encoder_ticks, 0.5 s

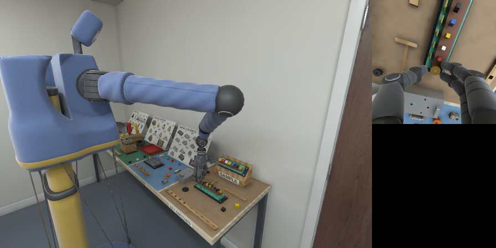R joints 85 60 -118 114 -61 -16 -53, 576 -397 62, 0 0 -100, -97 -24 0, 30, tips 0 -27 177, 15 26 178, -15 26 178. Torso joints 913. Base. Camera -179 -1102 720, 64 72 -26, 75 -67 -1
3011,2735,704,3351,1357,1871,1444,30,0,-27,177,15,26,178,-15,26,178,913,0,0,2048

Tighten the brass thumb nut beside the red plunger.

3011,2735,704,3351,1357,1871,1444,11,0,-16,177,15,16,178,-15,20,179,913,0,0,2048
